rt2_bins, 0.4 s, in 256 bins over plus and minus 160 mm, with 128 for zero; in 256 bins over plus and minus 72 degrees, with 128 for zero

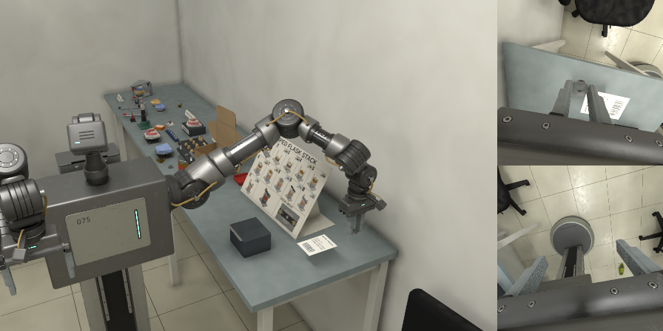R 342 -182 351, 0 0 -100, 0 -100 0, 110. L 301 734 164, 0 1 -100, 1 -100 -1, 25. Base. Camera 1243 -119 1039, -79 39 -46, 45 89 -1

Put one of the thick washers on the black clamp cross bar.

0 128 128 128 128 128 128 0 155 57 145 128 128 128 232 128 128 128
